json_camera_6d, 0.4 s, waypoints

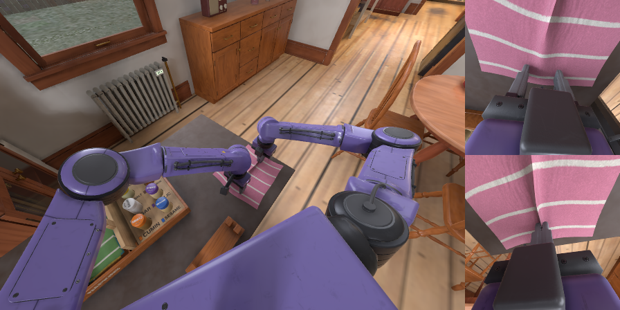R 135 20 746, 0 57 82, -76 -53 37, 2. L 17 132 663, 0 58 82, 76 54 -37, 52. Base. Head -25 55. Camera 635, 0 -57 -82
{"right": {"position": [0.135, 0.020, 0.746], "rotation": [-0.648, 0.627, -0.433, -0.762, -0.531, 0.371], "gripper": 0.002}, "left": {"position": [0.017, 0.132, 0.663], "rotation": [0.654, -0.617, 0.438, 0.757, 0.536, -0.374], "gripper": 0.052}, "base": [0.000, 0.000, 0.000], "head": [-0.437, 0.960]}

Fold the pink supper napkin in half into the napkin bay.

{"right": {"position": [0.135, 0.020, 0.747], "rotation": [-0.650, 0.625, -0.432, -0.760, -0.533, 0.372], "gripper": 0.004}, "left": {"position": [0.017, 0.135, 0.668], "rotation": [0.654, -0.617, 0.438, 0.757, 0.536, -0.374], "gripper": 0.049}, "base": [0.000, 0.000, 0.000], "head": [-0.437, 0.959]}
